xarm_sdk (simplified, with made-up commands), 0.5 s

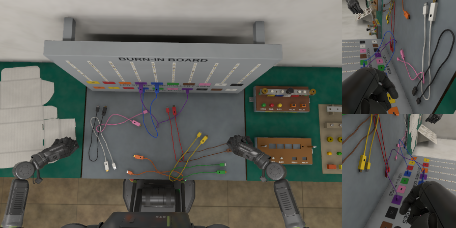R 357 -374 155, 80 4 -60, -5 100 0, 10, tips 17 29 106, 18 65 106, 6 43 73, -10 40 65, -21 39 59. L 335 391 124, 72 -3 -69, 4 100 0, 16, tips 17 -25 106, 17 -69 108, 6 -43 74, -10 -40 66, -21 -39 60. Base. Camera 308 -67 1275, 13 -1 -99, 1 -100 1
right.set_servo_cartesian([357.3, -373.6, 154.8, 180.0, 53.3, -177.4])
right.set_gripper_position(89)
right.move_thumb(17.3, 29.4, 105.5)
right.move_index(17.6, 65.4, 106.5)
right.move_middle(6.0, 43.5, 72.6)
right.move_ring(-9.9, 40.4, 65.0)
right.move_little(-21.4, 39.2, 58.8)
left.set_servo_cartesian([334.5, 391.2, 123.9, 179.7, 46.5, 177.4])
left.set_gripper_position(145)
left.move_thumb(17.0, -24.6, 106.5)
left.move_index(17.2, -68.8, 107.9)
left.move_middle(6.3, -43.2, 74.0)
left.move_ring(-9.6, -39.8, 66.1)
left.move_little(-21.5, -39.2, 59.8)
base.move(0.0, 0.0, 0.0)

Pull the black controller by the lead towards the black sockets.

right.set_servo_cartesian([376.0, -276.4, 139.7, 180.0, 51.2, -169.5])
right.set_gripper_position(119)
right.move_thumb(17.4, 26.4, 106.5)
right.move_index(17.5, 66.1, 106.6)
right.move_middle(6.3, 43.6, 73.2)
right.move_ring(-9.8, 40.4, 66.1)
right.move_little(-21.0, 39.2, 59.7)
left.set_servo_cartesian([286.5, 362.6, 77.2, 180.0, 29.9, 172.6])
left.move_thumb(17.0, -24.1, 106.9)
left.move_index(17.2, -68.9, 107.9)
left.move_middle(6.3, -43.2, 74.1)
left.move_ring(-9.6, -39.9, 65.5)
left.move_little(-20.7, -39.3, 59.9)
base.move(0.1, 0.1, 0.0)
